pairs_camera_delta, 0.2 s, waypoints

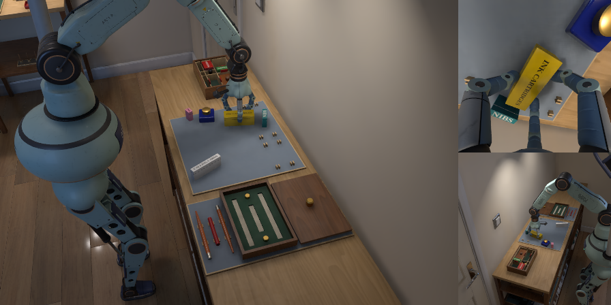R 36 -146 1503, 3 74 68, -5 -67 74, 56, tips 0 -36 147, 31 18 147, -31 18 147. Base. Camera 952, -3 -74 -67

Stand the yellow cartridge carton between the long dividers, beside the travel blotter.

grip=-14 thumb thumb_x=+0 thumb_y=+7 thumb_z=-3 index index_x=-9 index_y=-5 index_z=-3 middle middle_x=+9 middle_y=-5 middle_z=-4
